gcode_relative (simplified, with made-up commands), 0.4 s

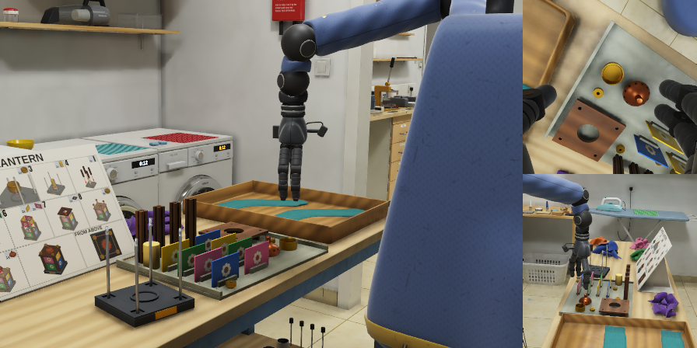R 636 -358 169, -2 -1 -100, -47 88 0, 113, tips 0 -72 177, 15 64 178, -15 64 178. Camera -242 975 506, 58 -79 -19, -80 -59 2

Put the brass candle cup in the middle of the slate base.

G91 G1 X-3.2 Y0.6 Z-40.7 A0.3 B-0.1 C16.5 S82.7
M100 (thumb) 0.0 10.6 0.1
M100 (index) 0.0 -14.5 0.0
M100 (middle) 0.0 -14.5 0.0
